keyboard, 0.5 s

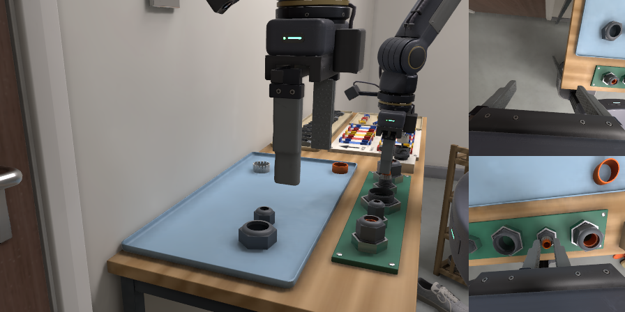R 313 275 860, -4 100 2, 41 0 91, 23. L 68 113 400, 0 100 0, 41 0 91, 110. Base. Camera 1164, 0 28 96, 100 1 0

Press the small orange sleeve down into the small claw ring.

R> d1 r4 k1 l2
